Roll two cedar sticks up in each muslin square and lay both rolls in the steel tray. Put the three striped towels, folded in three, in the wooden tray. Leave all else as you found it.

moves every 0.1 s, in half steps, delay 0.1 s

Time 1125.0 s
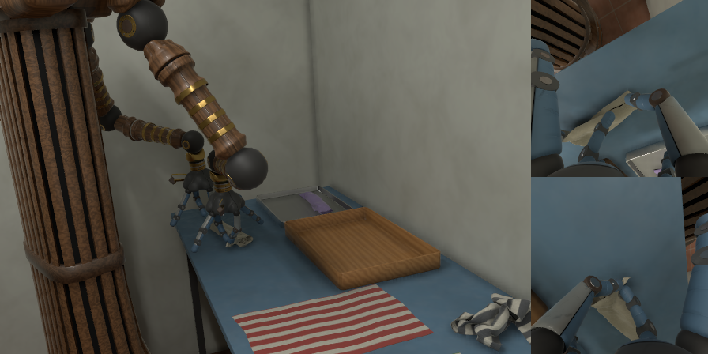C515 R453672688502600502433500575000t500495676i646500657m499514677r354500658e477585587 L432662736506600504442500582033t500526679i641500662m500474679r354500657e339571782

L532490518498498506500t500499500i503500497
L533494516496496505500t500499500i503500497
L536496516496496505500i503500497
L536498516496496505500i503500497
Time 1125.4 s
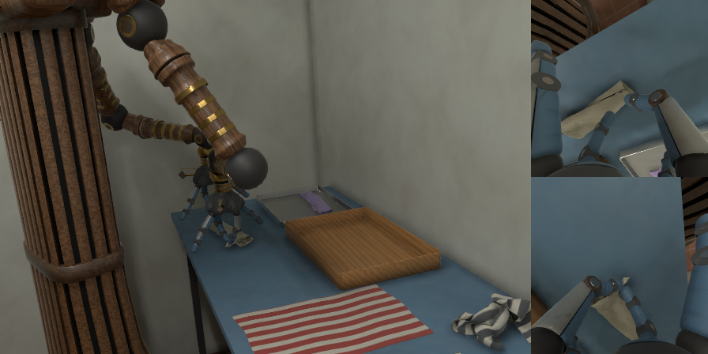C515 R453672688502600502433500575000t500495676i646500657m499514677r354500658e477585587 L441661740501600501440500580030t500525679i638500664m500475679r354500657e346572782

L534502515496496505500
L534502515496496505500
L531502512497496503500i506500495
L524500509497496503500i506500495
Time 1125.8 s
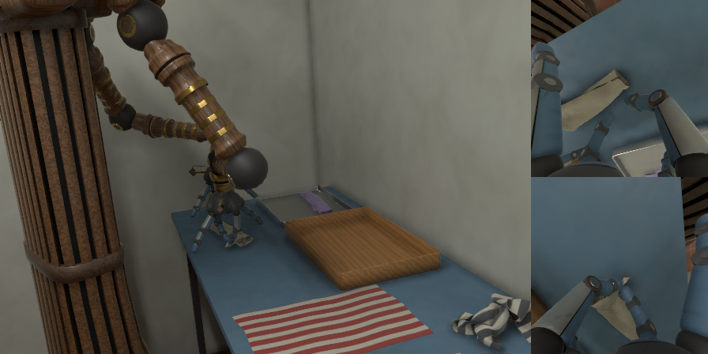C515 R453672688502600502433500575000t500495676i646500657m499514677r354500658e478585587 L447661743497600498438500578030t500525679i637500665m500475679r354500657e354572781

L513500506
Li505500496
L500498500i505500496
Li505500496
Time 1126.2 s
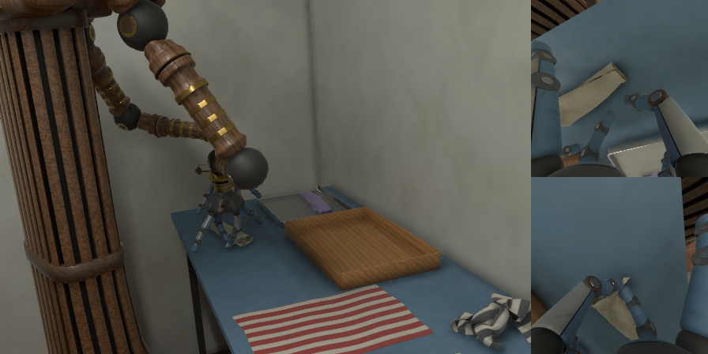C515 R453672688502600502433500575000t500495676i646500657m499514677r354500658e478585587 L450661744496600497437500578030t500525679i641500662m500475679r354500657e356572780

Li504500496
hold
Li503500497
L497498500i505500496
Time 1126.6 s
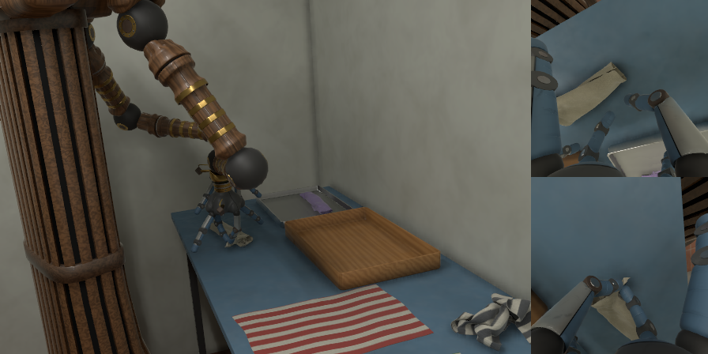C515 R453672688502600502433500575000t500495676i646500657m499514677r354500658e478585587 L450661744496600497437500578030t500525679i642500661m500475679r354500657e356572780

hold
Li502500498
L498500499
hold
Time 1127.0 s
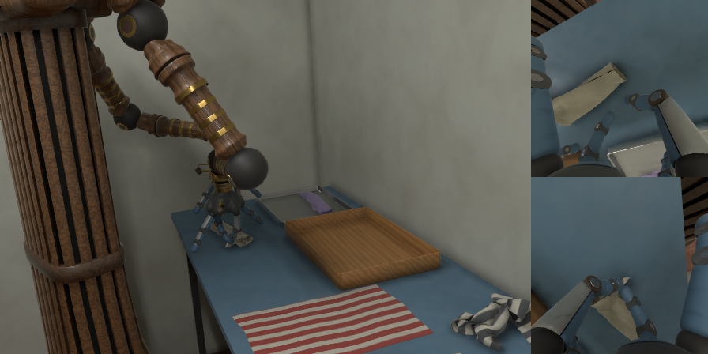C515 R453672688502600502433500575000t500495676i646500657m499514677r354500658e478585587 L450661745496600497437500578030t500525679i646500658m500475679r354500657e356572780

hold
R500494500 L497496500
R503490500 L493492502502498501500
R506484499 L490488502502496501500
R506478499e500500500 L489486504501494498500
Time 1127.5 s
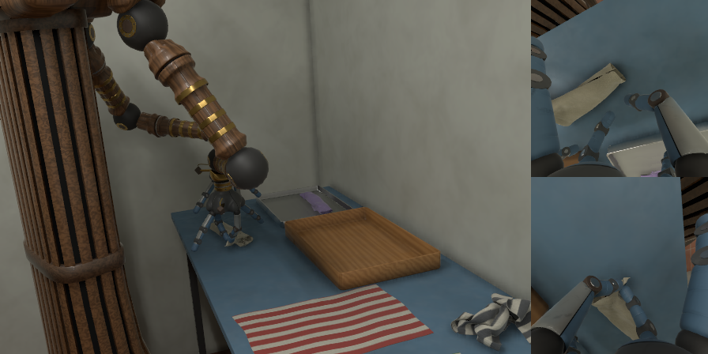C515 R454671688502600502433500575000t500495676i646500657m499514677r354500658e478585587 L449660745496600498436499577030t500525679i646500658m500475679r354500657e355572781

R507476501e499500502 L488486506501494498500
R506476502e503498503 L486486504500494500500
R507476501e505498504 L488484503500496500500
R509476502 L488484506501496498500
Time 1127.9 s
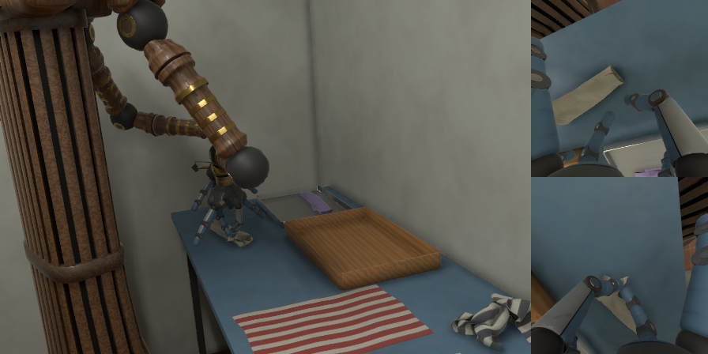C515 R456665689502600502434500575000t500495675i646500657m499514677r354500658e479585586 L447657747497600498432499574030t500525679i646500658m500475679r354500657e352571782

R510478503 L488486506501494498500
R512478504 L488488503500494500500
R513480503 L489490501501494498500
R515480504499500502500 L490490502501494498500
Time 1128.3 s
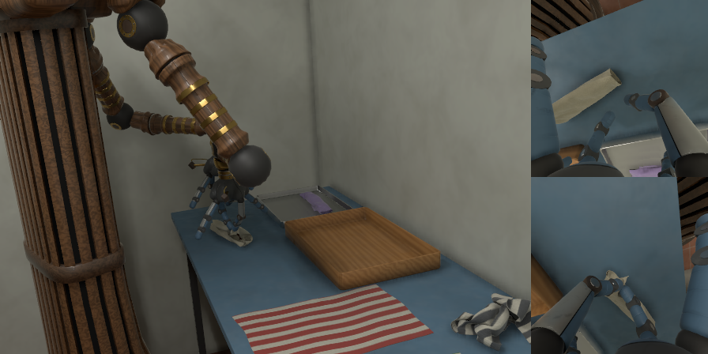C515 R458661690502600502433500575000t500495675i646500657m499514677r354500658e480584587 L445655748498600498429500571030t500525679i646500658m500475679r354500657e348571782

R515480504 L490492502501496498500
R515482504499500502500 L490492502501496498500
R516482505 L492492501501496498500
R516484505499498502500 L490492500501494498500
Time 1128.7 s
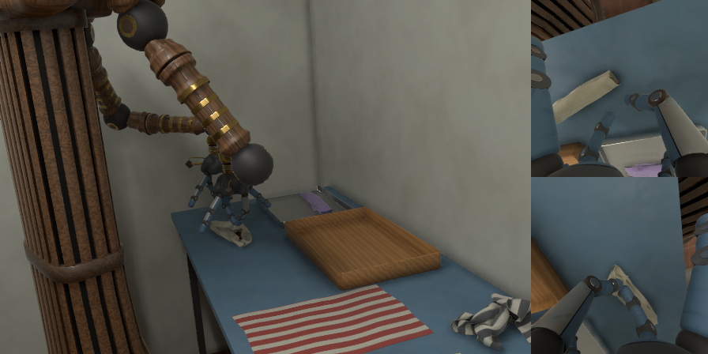C515 R462657691501600501433500575000t500495675i646500657m499514678r354500658e482583588 L443653748499600499427500568030t500525679i646500658m500475679r354500657e345571782

R518484507 L489492501
R518484507499500502500 L490492502501496498500
R519486508e498502512 L492492501501496498500
R518488509 L493494499502496501500
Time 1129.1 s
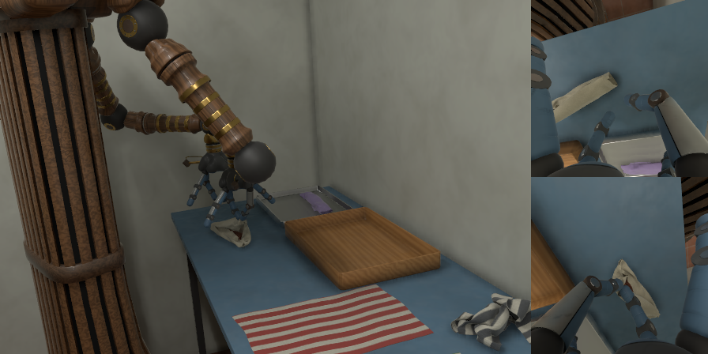C515 R467653693499600500433499574000t500495675i646500657m499514678r354500658e483583590 L441651749501600500424500565030t500525679i646500658m500475679r354500657e342571782

R518490509 L496496499502496501500
R521492509 L496496499500496500500
R521492509 L494496501500496500500
R518492509 L496496499500496500500
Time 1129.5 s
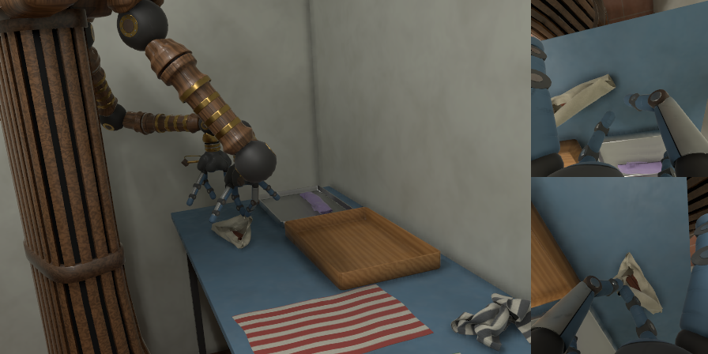C515 R471651696499600500433499574000t500495675i646500657m499514678r354500658e484582592 L440651749500600500422500563030t500525679i646500658m500475679r354500657e341571782

R515494507 L496496499
R512494504 L496496499500498500500
hold
hold
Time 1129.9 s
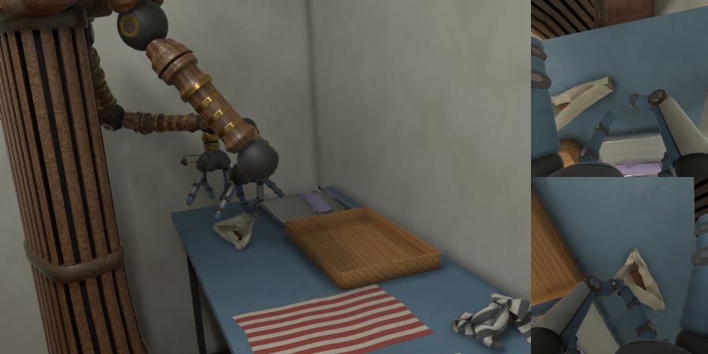C515 R474650697499600500433500574000t500495675i646500657m499514678r354500658e485581593 L439650750500600500421500561030t500525679i646500658m500475679r354500657e340572782

hold
hold
hold
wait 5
R502500501
